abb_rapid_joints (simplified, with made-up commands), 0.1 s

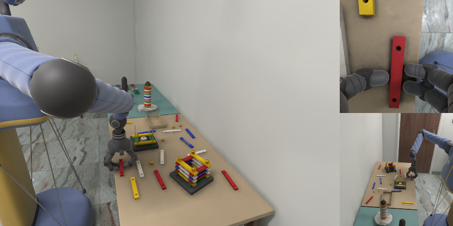R joints 96 68 -125 134 -67 -18 -22, 462 -383 2, 0 0 -100, -99 11 0, 22, tips 0 -23 159, 15 22 160, -15 22 160. Torso joints 681. Base. Camera 355 -1170 644, 38 84 -40, 92 -39 5
MoveAbsJ [96.2,67.8,-124.8,133.6,-66.5,-18.1,-22.3], v10, fine, tool0;
g_MoveTo 22.4;
Set_thumb [0.0,-23.2,158.6];
Set_index [15.2,21.7,159.9];
Set_middle [-15.2,21.7,159.7];
Set_torso [681.4];
Set_base [0.0,0.0,0.0];

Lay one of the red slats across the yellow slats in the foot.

MoveAbsJ [96.1,67.9,-124.8,133.6,-66.3,-18.1,-22.4], v10, fine, tool0;
g_MoveTo 16.3;
Set_thumb [0.0,-18.2,158.5];
Set_index [15.2,16.8,159.9];
Set_middle [-15.2,16.7,159.7];
Set_base [0.1,0.2,0.0];
